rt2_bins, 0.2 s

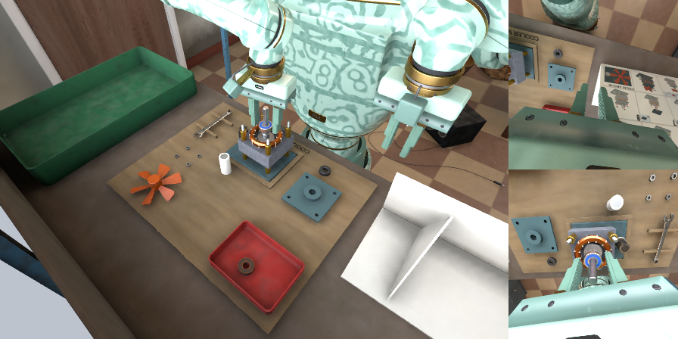R 396 3 946, 0 0 -100, 18 -98 0, 43. L 354 261 1010, 1 0 -100, -1 100 0, 21. Base. Camera 777 320 1375, -47 -44 -76, -66 75 -3

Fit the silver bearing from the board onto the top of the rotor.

0 128 129 128 128 128 128 156 128 128 128 128 128 128 206 128 128 128
